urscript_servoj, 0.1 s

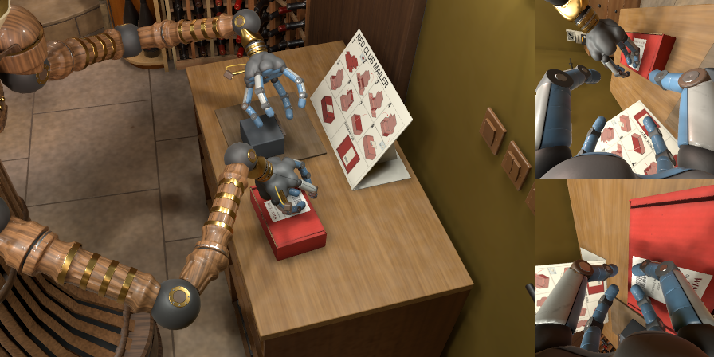R joints 24 70 -87 100 37 -75 -75, 807 68 900, 61 19 -77, -73 51 -45, 41, tips 0 -30 179, 31 1 179, 0 30 179, -30 0 179. L joints 66 63 -70 97 106 -70 5, 749 262 1032, 30 -80 -51, -85 1 -53, 119, tips 0 69 179, 69 0 179, 0 -69 179, -69 0 179. Torso joints 262. Base. Camera 662 -1065 2329, 3 64 -77, 100 -4 0
servoj([0.4176, 1.2228, -1.5159, 1.7456, 0.6436, -1.3053, -1.3155]) # right
rq_move(202) # right
set_thumb([0.000, -0.030, 0.179]) # right
set_index([0.031, 0.001, 0.179]) # right
set_middle([0.000, 0.030, 0.179]) # right
set_ring([-0.030, 0.000, 0.179]) # right
servoj([1.1527, 1.0937, -1.2159, 1.7011, 1.8563, -1.2131, 0.0793]) # left
rq_move(100) # left
set_thumb([0.000, 0.069, 0.179]) # left
set_index([0.069, 0.000, 0.179]) # left
set_middle([0.000, -0.069, 0.179]) # left
set_ring([-0.069, 0.000, 0.179]) # left
set_torso([0.262])
set_base([0.000, 0.000, 0.0000])

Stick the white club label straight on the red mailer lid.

servoj([0.4191, 1.2069, -1.5281, 1.7343, 0.6235, -1.2878, -1.3158]) # right
set_index([0.030, 0.001, 0.179]) # right
servoj([1.1517, 1.0933, -1.2161, 1.6989, 1.8567, -1.2133, 0.0777]) # left
rq_move(99) # left
set_thumb([0.000, 0.070, 0.179]) # left
set_index([0.070, 0.000, 0.179]) # left
set_ring([-0.070, 0.000, 0.179]) # left
set_base([0.000, 0.000, -0.0004])
